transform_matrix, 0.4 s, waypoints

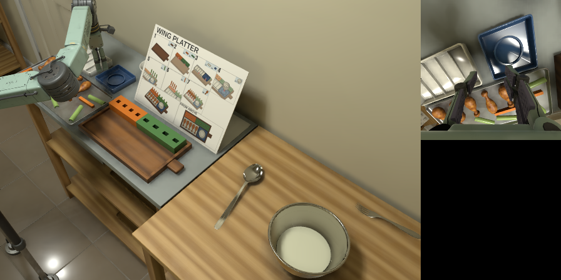R 713 -56 80, 0 0 -100, -38 -92 0, 56. Base. Camera 28 -1244 1035, 51 45 -74, 66 -75 0
matrix: 0.923 -0.385 0.003 0.713 -0.385 -0.923 -0.004 -0.056 0.004 0.002 -1.000 0.080; gripper: 0.056
base: 0.000 0.000 0.000

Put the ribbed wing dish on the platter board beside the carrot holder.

matrix: 1.000 0.000 -0.003 0.739 0.000 -1.000 0.000 0.091 -0.003 0.000 -1.000 0.062
